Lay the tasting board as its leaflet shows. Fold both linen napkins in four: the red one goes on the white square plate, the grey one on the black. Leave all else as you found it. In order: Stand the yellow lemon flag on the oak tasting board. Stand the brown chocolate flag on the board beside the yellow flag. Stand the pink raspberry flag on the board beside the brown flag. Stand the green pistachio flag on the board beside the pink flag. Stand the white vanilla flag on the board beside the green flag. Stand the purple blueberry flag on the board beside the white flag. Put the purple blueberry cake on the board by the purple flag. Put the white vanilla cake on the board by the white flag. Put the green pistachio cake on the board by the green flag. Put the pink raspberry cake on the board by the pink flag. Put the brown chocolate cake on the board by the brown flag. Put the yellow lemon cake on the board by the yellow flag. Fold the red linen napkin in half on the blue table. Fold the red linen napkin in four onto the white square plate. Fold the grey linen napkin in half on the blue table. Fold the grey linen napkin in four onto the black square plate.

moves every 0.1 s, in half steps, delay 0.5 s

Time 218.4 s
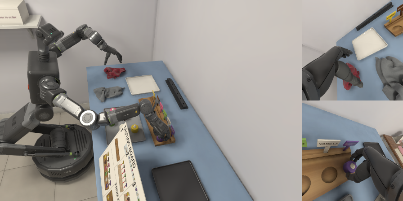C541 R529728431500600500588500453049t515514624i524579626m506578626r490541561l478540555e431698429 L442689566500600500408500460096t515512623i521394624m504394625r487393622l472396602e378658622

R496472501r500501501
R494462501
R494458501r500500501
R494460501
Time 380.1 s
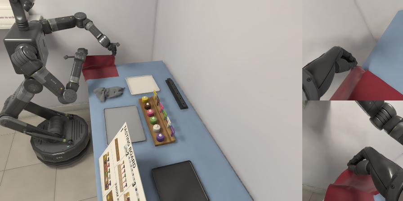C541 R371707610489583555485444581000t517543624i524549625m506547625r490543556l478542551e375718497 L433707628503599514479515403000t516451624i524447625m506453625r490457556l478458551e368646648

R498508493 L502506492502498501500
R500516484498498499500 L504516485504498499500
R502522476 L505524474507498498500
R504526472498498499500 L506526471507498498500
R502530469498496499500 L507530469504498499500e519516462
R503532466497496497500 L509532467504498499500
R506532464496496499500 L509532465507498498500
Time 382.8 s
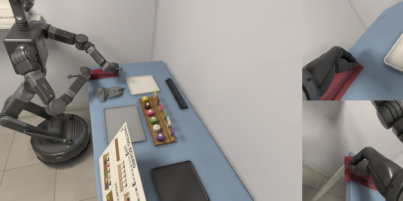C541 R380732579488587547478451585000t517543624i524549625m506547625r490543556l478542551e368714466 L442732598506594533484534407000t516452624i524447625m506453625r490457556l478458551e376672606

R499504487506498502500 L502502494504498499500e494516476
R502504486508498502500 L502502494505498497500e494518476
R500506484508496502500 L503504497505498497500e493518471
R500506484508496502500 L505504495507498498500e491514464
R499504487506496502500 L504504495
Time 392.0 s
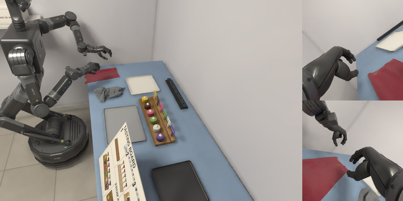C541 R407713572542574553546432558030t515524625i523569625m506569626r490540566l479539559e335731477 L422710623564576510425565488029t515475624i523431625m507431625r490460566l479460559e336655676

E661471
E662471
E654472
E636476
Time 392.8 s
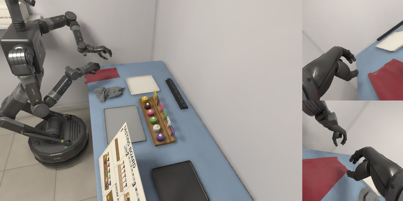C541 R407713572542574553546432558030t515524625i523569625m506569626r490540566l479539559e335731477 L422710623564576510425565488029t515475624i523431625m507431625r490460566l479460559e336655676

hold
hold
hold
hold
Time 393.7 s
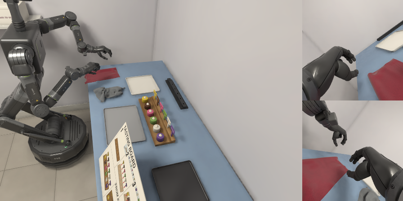C541 R407713572542574553546432558030t515524625i523569625m506569626r490540566l479539559e335731477 L422710623564576510425565488029t515475624i523431625m507431625r490460566l479460559e336655676

E390524
E365530
E349534
E342535
E346534
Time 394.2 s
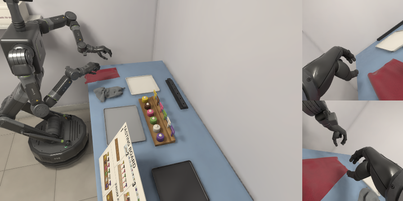C541 R407713572542574553546432558030t515524625i523569625m506569626r490540566l479539559e335731477 L422710623564576510425565488029t515475624i523431625m507431625r490460566l479460559e336655676

E361531
E386526
E418518
hold
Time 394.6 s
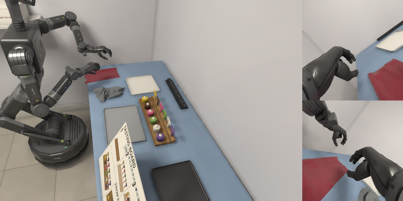C541 R407713572542574553546432558030t515524625i523569625m506569626r490540566l479539559e335731477 L422710623564576510425565488029t515475624i523431625m507431625r490460566l479460559e336655676

hold
hold
hold
hold
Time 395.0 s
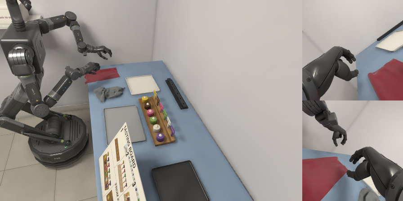C541 R407713572542574553546432558030t515524625i523569625m506569626r490540566l479539559e335731477 L422710623564576510425565488029t515475624i523431625m507431625r490460566l479460559e336655676

hold
hold
B500498500
B499488500
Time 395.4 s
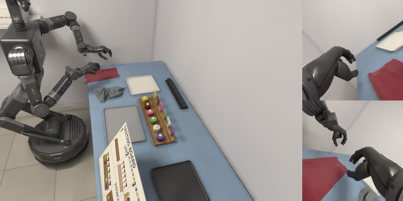C541 R407713572542574553546432558030t515524625i523569625m506569626r490540566l479539559e335731477 L422710623564576510425565488029t515475624i523431625m507431625r490460566l479460559e336655676

B499473500
B498458500
B497450500
B497449500
B498456500
B498469500
B499486500
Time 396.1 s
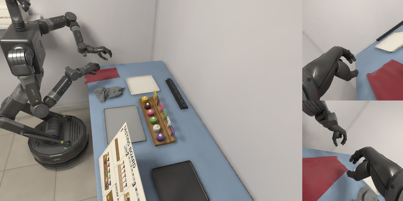C541 R408713568542574553545433558030t515524625i523569625m506569626r490540566l479539559e336731472 L423710619564576509425565487029t515475624i523431625m507431625r490460566l479460559e337655671

hold
hold
hold
hold
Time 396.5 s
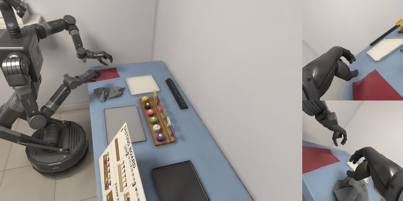C541 R413713545542573553546432557030t515524625i523569625m506569626r490540566l479539559e340731452 L428709596564576510425565488029t515475624i523431625m507431625r490460566l479460559e342655651

hold
hold
hold
hold
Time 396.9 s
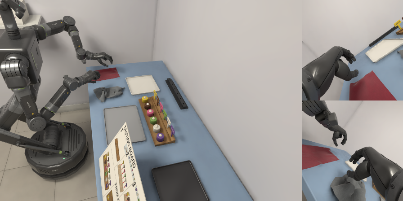C541 R413713544542574553545432558030t515524625i523569625m506569626r490540566l479539559e341731450 L428710595564576510425565488029t515475624i523431625m507431625r490460566l479460559e342655648

hold
hold
Le494510504
Le481538509
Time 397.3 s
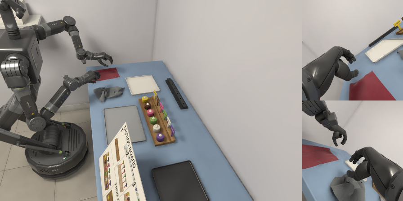C541 R413713543542574553546432558030t515524625i523569625m506569626r490540566l479539559e341731449 L428710594564576510425565488029t515475624i523431625m507431625r490460566l479460559e342655648

Le471560511
Le467566510
Le467568505
Le470564500
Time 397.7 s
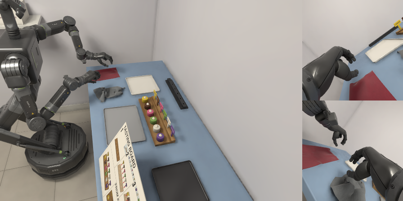C541 R413713543542574553546432558030t515524625i523569625m506569626r490540566l479539559e341731449 L428710594564576510425565488029t515475624i523431625m507431625r490460566l479460559e342655648

Le470562498
Le472562494
Le472564490
Le473564486
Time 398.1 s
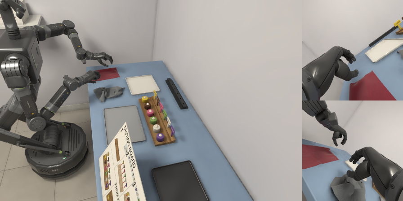C541 R413713543542574553546432558030t515524625i523569625m506569626r490540566l479539559e341731449 L428710594563577510424564488029t515475624i523431625m507431625r490460566l479460559e337665649

Le473564482
Le473564477
Le473564473
Le475566467
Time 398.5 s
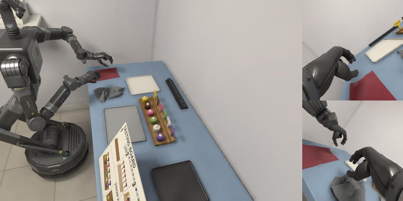C541 R413713543542574553546432558030t515524625i523569625m506569626r490540566l479539559e341731449 L428710594563577510424564488029t515475624i523431625m507431625r490460566l479460559e331678649

Le475566463
Le476568456
Le476566450
Le479566443
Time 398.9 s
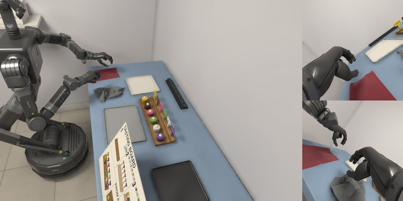C541 R413712543542574553545432558030t515524625i523569625m506569626r490540566l479539559e341731449 L428710594564577510424564488029t515475624i523431625m507431625r490460566l479460559e326691646

L501498498e479562438
Le483562431
Le484556427
Le490538448
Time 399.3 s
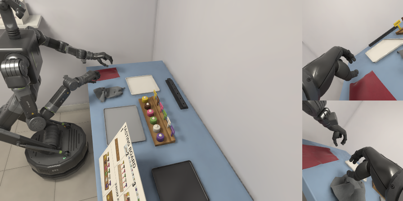C541 R413713543542574553545432558030t515524625i523569625m506569626r490540566l479539559e341731449 L428710594564577510424564488029t515475624i523431625m507431625r490460566l479460559e321704638

hold
hold
hold
B499500500
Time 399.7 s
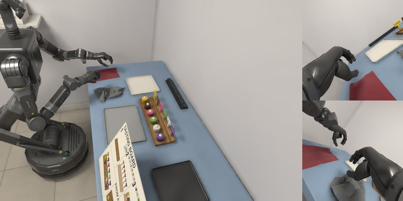C541 R413712543542574553545432558030t515525625i523569625m506569626r490540566l479539559e341731449 L428710594564576510424564488029t515475624i523431625m507431625r490460566l479460559e316717626

B491500500
B478500500
B464500500
B452501500
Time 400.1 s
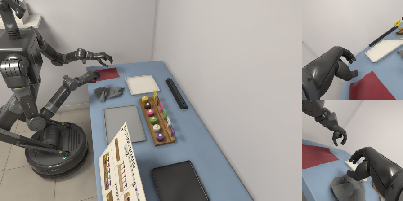C541 R413713543542574553545432558030t515524625i523569625m506569626r490540566l479539559e341731449 L428710594564576510425565488029t515475624i523431625m507431625r490460566l479460559e315722619

B445501500
B442501500
B445500500
B453500500
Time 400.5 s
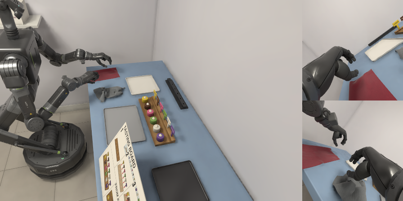C541 R409713542542574553546433558030t515525625i523569625m506569626r490540566l479539559e337731448 L424711593563577510424564488029t515475624i523431625m507431625r490460566l479460559e312722618

B465500500
B479501500
hold
hold
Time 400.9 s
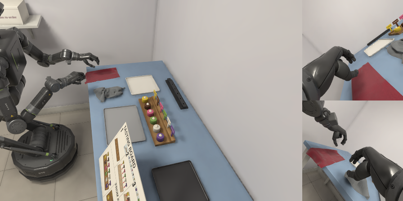C541 R385712536542574553545432558030t515524625i523569625m506569626r490540566l479539559e316731443 L400709587564576510425565488029t515475624i523431625m507431625r490460566l479460559e290722613

hold
hold
hold
hold
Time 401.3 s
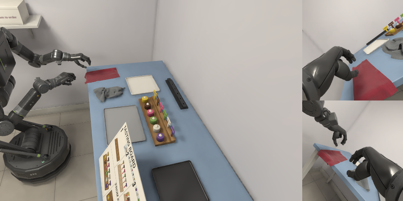C541 R372712532542573553545432558030t515524625i523569625m506569626r490540566l479539559e301731439 L387709583564576510425565488029t515475624i523431625m507431625r490460566l479460559e275722609

hold
hold
R500508509503502497500t500499500 L489506504500502496500t500502500i500498500m500498500
R498516519506502496500t500494500i500506500m500506500 L476512509501504492500t500508500i500493500m500493500
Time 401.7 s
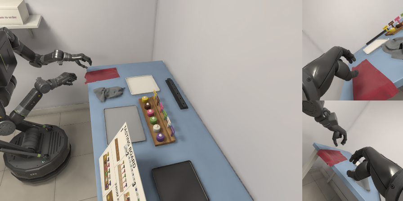C541 R373713533542574553546432558030t515524625i523569625m506569626r490540566l479539559e301731439 L389710584564576510425565488029t515475624i523431625m507431625r490460566l479460559e275722609

R495524526508502492500t500488500i500512500m500512500 L466516513500506489500t500512500i500489500m500488500
R495526531509504491500 L462516516501508487500i500491500m500491500
R496532533510504491500 L460524515502508486500
R499534537512506492500 L460526517501508483500
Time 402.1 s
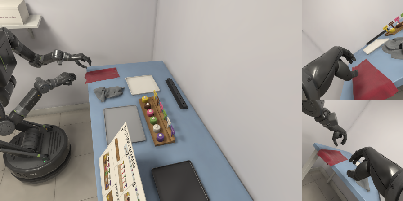C541 R373713533542573553545432558030t515524625i523569625m506569626r490540566l479539559e301731439 L388710584564576510425565488029t515475624i523431625m507431625r490460566l479460559e275722609

R500538539513506490500 L460530517501510483500
R498536543512506488500 L461532518501510483500
R501538542512504488500 L464538517501510483500
R503538543513504490500 L469542515502510481500
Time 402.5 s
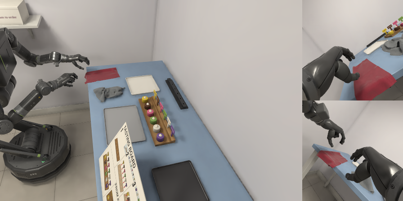C541 R372718539547568556543427553051t515514625i523580625m506580626r490540566l479539559e295732442 L381713587570571507430571492052t515486624i524420625m507419626r490460566l479460559e264722611

R505536544513506490500 L476546514502510481500
R507534544512506488500 L482550512500508480500
R509532543512506488500 L489550510499508482500
R510532542512506488500 L491552509499508482500
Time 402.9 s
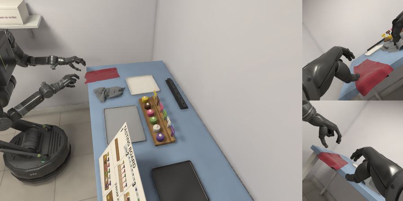C541 R372725548554559560539419544053t515513625i523581625m506581626r490540566l479539559e288734450 L373719590579561503439579497053t515487624i524419625m507419626r490460566l479460559e248723609

R509528539511506490500 L497548507500508485500
R509526535510504491500e515498535 L498546505499506487500
R509520530508504492500e524498526 L500536504499506487500
R509518524507504494500e525498518 L500530504499504488500
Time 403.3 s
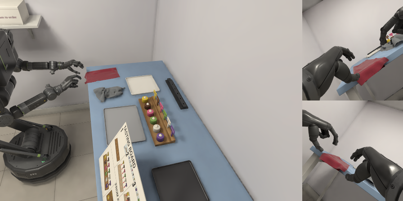C541 R373732557561549563534413536053t515513625i523581625m506581626r490540566l479539559e286735459 L368729593587550497450587501053t515487624i524419625m507419626r490460566l479460559e238727596

R507510514 L502518501
L502506501501502498500
L503498499
hold
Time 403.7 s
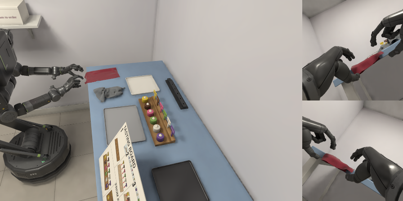C541 R375738565566539564528408527053t515513625i523581625m506581626r490540566l479539559e287734468 L367738595591540493460592503053t515487624i524419625m507419626r490460566l479460559e239730585

hold
hold
R503500497 L503500499
L505500498
